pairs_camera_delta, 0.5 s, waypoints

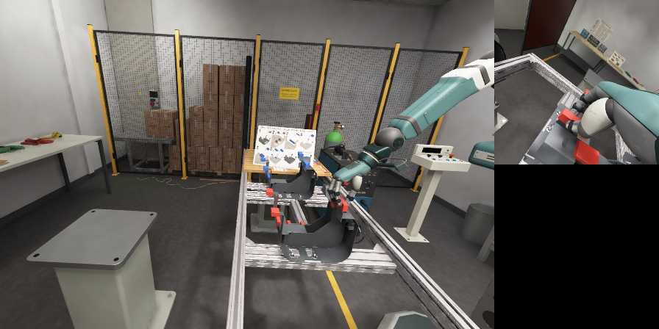R 309 120 666, -7 97 23, -100 -7 0, 8, tips 15 35 124, 22 58 125, 3 58 125. Base. Camera 517, 5 -94 -34

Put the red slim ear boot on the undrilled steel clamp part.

position x=-1 y=+8 z=+3 rotation rx=+0.1 ry=+0.1 rz=+0.1 grip=-8 thumb thumb_x=+1 thumb_y=+18 thumb_z=-7 index index_x=-1 index_y=-11 index_z=-4 middle middle_x=+0 middle_y=-8 middle_z=-4 | base forward=+0 left=+0 turn_left=+0.0
